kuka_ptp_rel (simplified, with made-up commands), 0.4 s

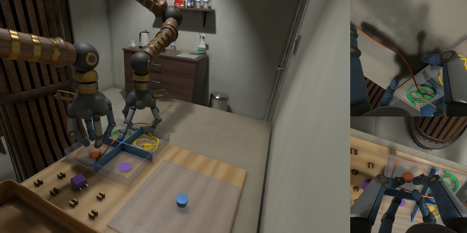R joints 54 66 -125 120 50 -76 17, 457 -168 75, 1 -1 -100, 47 88 0, 33, tips 0 -26 179, 26 0 179, 0 26 179, -26 0 179. L joints 37 63 -123 107 53 -70 -93, 486 69 25, 0 0 -100, 100 3 0, 90, tips 0 55 179, 146 0 157, 0 -55 179, -145 0 159. Torso joints 513. Base. Camera 950 -591 483, -37 81 -45, 89 44 7

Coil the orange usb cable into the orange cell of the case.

R: PTP_REL {A1 -8.21, A2 9.88, A3 -6.18, A4 -0.15, A5 3.35, A6 11.47, A7 -38.57}
R: GRIP(32.9)
L: PTP_REL {A1 0.02, A2 0.04, A3 0.02, A4 0.10, A5 0.01, A6 -0.05, A7 0.04}
L: GRIP(89.7)
